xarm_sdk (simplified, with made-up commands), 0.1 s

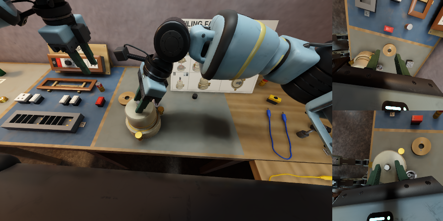R 419 108 961, -15 49 -86, 95 31 0, 40. L 519 282 1025, 0 1 -100, 100 2 0, 42. Base. Camera 203 5 1245, 57 4 -82, 6 -100 0
right.set_servo_cartesian([419.1, 108.0, 960.8, 179.7, -30.6, 108.0])
right.set_gripper_position(307)
left.set_servo_cartesian([519.0, 282.1, 1025.0, 179.8, -0.4, 91.2])
left.set_gripper_position(323)
base.move(0.0, 0.0, 0.0)

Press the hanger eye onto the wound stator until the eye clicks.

right.set_servo_cartesian([419.7, 106.5, 964.9, 179.7, -30.6, 108.0])
left.set_servo_cartesian([519.1, 282.1, 1025.0, 179.8, -0.4, 91.2])
base.move(0.0, 0.1, 0.0)
